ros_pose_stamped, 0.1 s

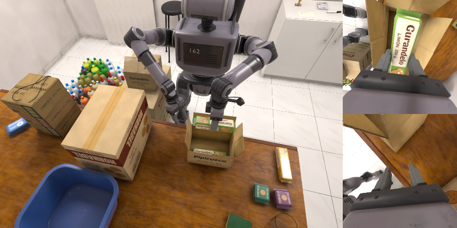R 491 -46 110, 24 36 -90, 85 -53 1, 49. L 572 131 253, 7 0 -100, 99 9 6, 48. Camera 1087 119 970, -57 -21 -79, -27 96 -6
right_pose: {position: {x: 0.4910, y: -0.0463, z: 0.1095}, orientation: {x: -0.851, y: -0.476, z: -0.196, w: 0.102}}
right_gripper: {position: 0.0485}
left_pose: {position: {x: 0.5719, y: 0.1306, z: 0.2525}, orientation: {x: 0.676, y: 0.736, z: 0.021, w: 0.025}}
left_gripper: {position: 0.0476}

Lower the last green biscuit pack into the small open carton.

right_pose: {position: {x: 0.4909, y: -0.0465, z: 0.1096}, orientation: {x: -0.851, y: -0.476, z: -0.196, w: 0.102}}
left_pose: {position: {x: 0.5698, y: 0.1308, z: 0.2335}, orientation: {x: 0.676, y: 0.736, z: 0.013, w: 0.015}}
left_gripper: {position: 0.0386}
